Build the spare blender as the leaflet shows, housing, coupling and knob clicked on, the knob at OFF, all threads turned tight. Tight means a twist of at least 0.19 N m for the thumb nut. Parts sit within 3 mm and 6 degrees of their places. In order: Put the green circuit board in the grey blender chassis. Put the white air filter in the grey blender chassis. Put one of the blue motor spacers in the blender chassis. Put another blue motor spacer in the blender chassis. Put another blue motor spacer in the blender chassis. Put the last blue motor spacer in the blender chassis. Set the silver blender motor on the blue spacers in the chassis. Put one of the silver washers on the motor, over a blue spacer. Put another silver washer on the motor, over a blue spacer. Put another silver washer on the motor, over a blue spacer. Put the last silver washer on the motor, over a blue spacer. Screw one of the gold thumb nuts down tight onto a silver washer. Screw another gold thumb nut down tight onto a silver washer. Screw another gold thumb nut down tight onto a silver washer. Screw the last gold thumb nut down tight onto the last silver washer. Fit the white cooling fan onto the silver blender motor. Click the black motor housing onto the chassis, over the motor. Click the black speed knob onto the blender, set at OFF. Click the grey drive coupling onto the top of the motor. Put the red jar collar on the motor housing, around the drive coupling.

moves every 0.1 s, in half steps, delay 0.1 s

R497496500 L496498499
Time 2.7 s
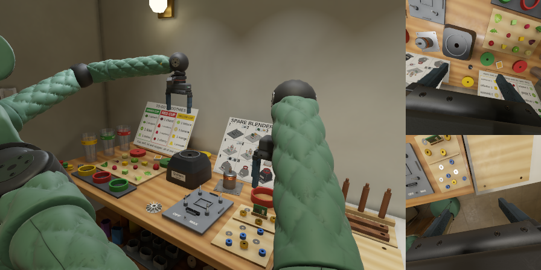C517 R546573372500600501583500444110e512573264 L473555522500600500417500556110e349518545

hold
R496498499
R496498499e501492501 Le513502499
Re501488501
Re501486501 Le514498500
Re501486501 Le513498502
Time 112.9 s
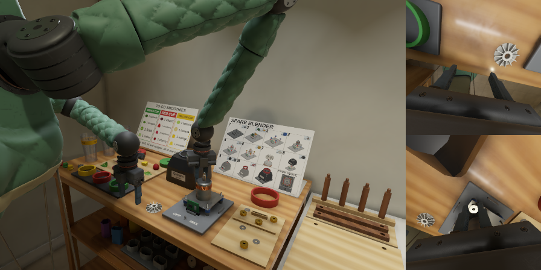C517 R501616465500600500597500522021e543451418 L436624442500600500584499446074e343551525

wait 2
R497500499
R497504499
R497506499
R499506498
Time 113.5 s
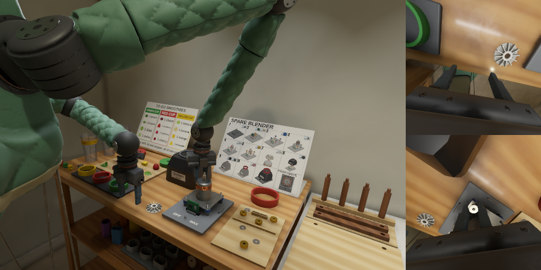C517 R501617465500600500597500522021e543452418 L436624442501600500584499446074e343551525

R499508498
R496508497
R496510497502500499500
R497510499
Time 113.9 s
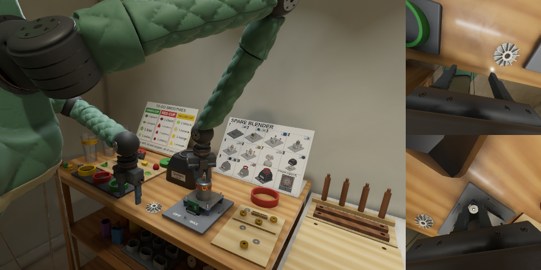C517 R501619465500600500597500522021e544454419 L436624442501600500584499446074e343551525

R499508498
R497506499
R497504499
hold
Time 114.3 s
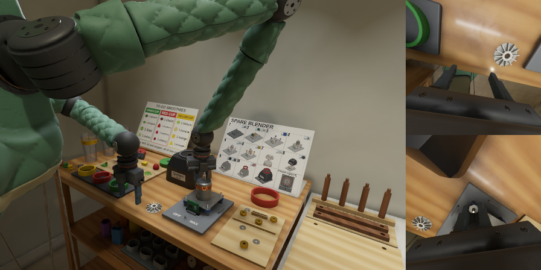C517 R501621465500600500597500522021e544456420 L436624442500600500584499446074e343551525

hold
R497498499
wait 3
R497498499500500500510
hold
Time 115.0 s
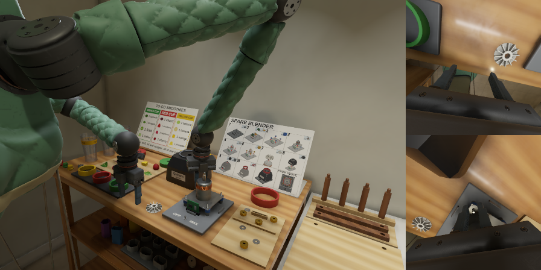C517 R501621465500600500597500522021e544456420 L436624442500600500584499446074e343551525

hold
hold
R496492497
R496482497
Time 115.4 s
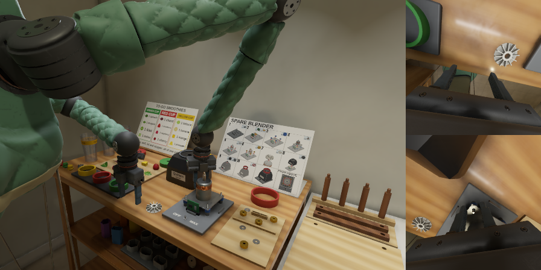C517 R501621465500600500597500522031e544456420 L436624442500600500584499446074e343551525

R497466495
R497440495
R500416491500502500500
R505402484500504500500e480422454
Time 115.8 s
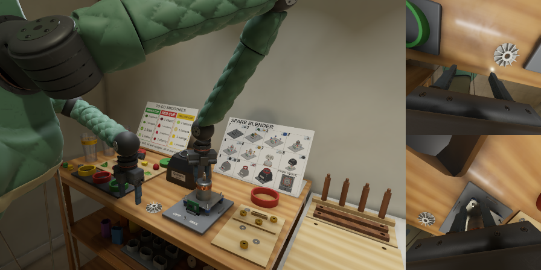C517 R501612464500600500598500522031e543450416 L436624442500600500584499446074e343551525

R516400470499506498500e481422436
R528410453499510498500e490434416
R539428438500516500500e497452403
R551454423500520500500e499468404
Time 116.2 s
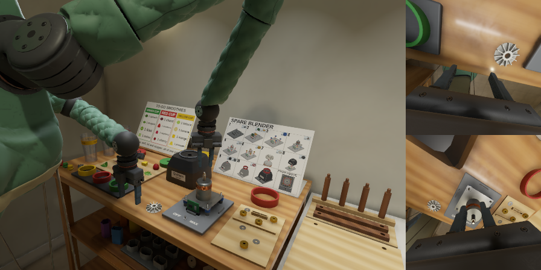C517 R506593457500600501599500516031e540433400 L436624442501600500584499446074e343551525

R557478412498522501500e500480415
R558492411497522499500
R560496410499524498500
R558500409499524498500e493486445
